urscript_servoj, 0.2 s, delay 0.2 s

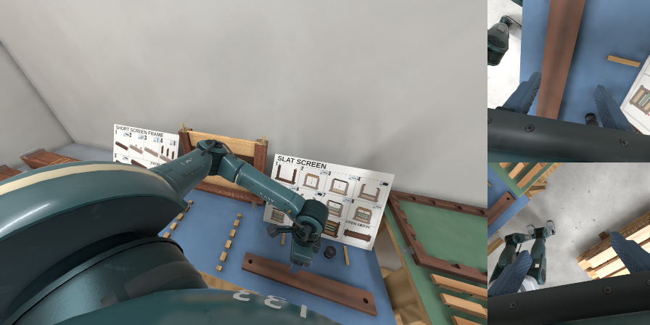R joints -2 119 26 91 -58 110 -166, 349 -443 545, 0 0 -100, 0 -100 0, 110. L joints 69 31 -97 110 -114 80 16, 366 87 110, 0 1 -100, 91 41 0, 74. Torso joints 448. Base. Head 42 38. Camera 94 57 649, 59 53 -61, 67 -75 0
servoj([-0.0427, 2.0790, 0.4609, 1.5890, -1.0200, 1.9189, -2.8918]) # right
rq_move(0) # right
servoj([1.1977, 0.5483, -1.6963, 1.9144, -1.9846, 1.3943, 0.2732]) # left
rq_move(84) # left
set_torso([0.448])
set_base([0.000, 0.000, 0.0000])
set_head([0.7280, 0.6604])

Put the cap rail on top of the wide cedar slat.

servoj([-0.0421, 2.0790, 0.4611, 1.5899, -1.0192, 1.9189, -2.8907]) # right
servoj([1.1124, 0.3725, -1.7313, 1.7430, -2.0626, 1.3436, 0.3112]) # left
set_base([0.000, 0.000, 0.0001])
set_head([0.7258, 0.6600])
